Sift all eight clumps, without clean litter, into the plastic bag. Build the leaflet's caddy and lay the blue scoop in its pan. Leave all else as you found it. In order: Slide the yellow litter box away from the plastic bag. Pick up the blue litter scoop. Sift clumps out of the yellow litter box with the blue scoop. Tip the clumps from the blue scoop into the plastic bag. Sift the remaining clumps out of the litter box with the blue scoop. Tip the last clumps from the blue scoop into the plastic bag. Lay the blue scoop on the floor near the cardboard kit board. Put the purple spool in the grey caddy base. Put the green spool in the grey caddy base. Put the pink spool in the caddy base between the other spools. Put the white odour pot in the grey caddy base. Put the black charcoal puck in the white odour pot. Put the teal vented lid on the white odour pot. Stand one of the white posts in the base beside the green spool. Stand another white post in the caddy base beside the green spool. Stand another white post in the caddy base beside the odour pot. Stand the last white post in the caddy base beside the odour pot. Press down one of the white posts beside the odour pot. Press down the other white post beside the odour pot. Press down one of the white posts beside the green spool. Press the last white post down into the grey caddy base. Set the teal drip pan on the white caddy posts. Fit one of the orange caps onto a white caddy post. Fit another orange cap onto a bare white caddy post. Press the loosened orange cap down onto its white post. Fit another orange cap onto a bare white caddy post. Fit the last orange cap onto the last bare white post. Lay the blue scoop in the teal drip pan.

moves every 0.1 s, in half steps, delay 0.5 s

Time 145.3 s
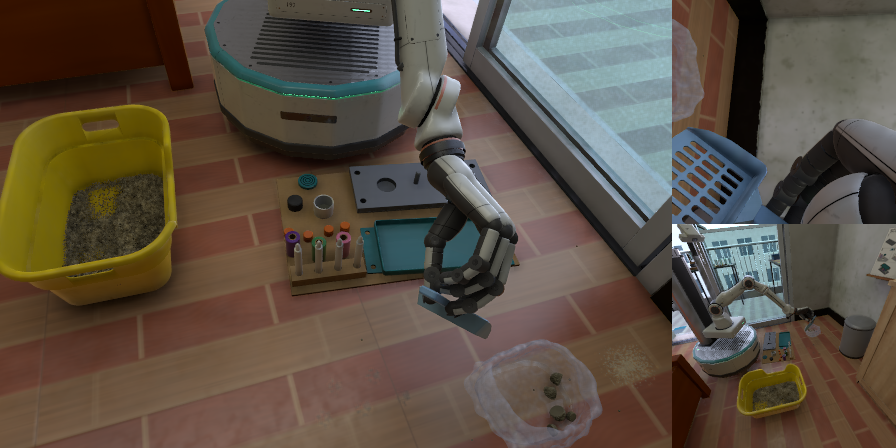C552 R540638329461561431580487442016t522545677i531584680m506581678r485558656l469563643e517526461

R400482552507530497500
R400486552507530497500
R404486553506530498500
R403488555504530499500
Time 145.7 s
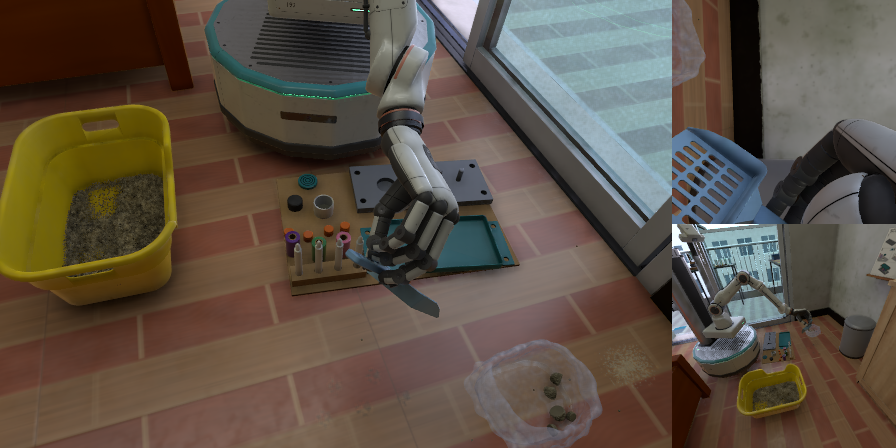C552 R518634340451566443567486427016t522545677i531584680m506581678r485558656l469563643e511515467

R405490555503530497500
R405492555505532496500
R404492557506532498500
R405494559506532498500
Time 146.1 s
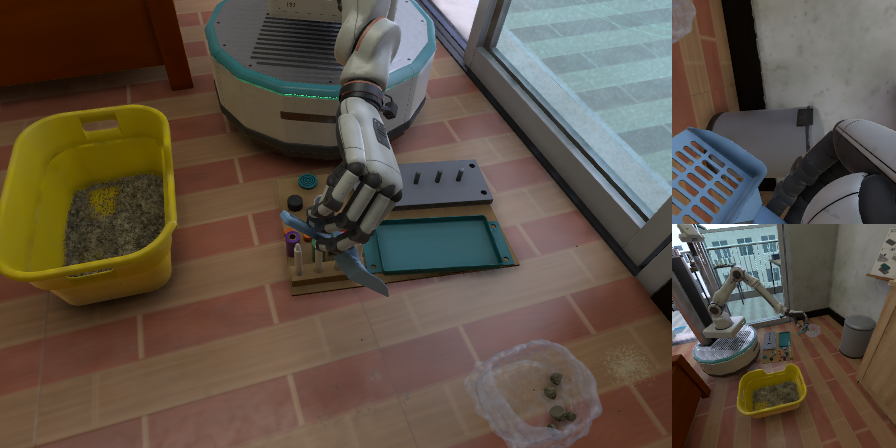C552 R497631351443570457550488414016t522545677i531584680m506581678r485558656l469563643e505507472

R405496561506534498500
R407496560503534497500
R405498561503534497500
R406498563506536498500
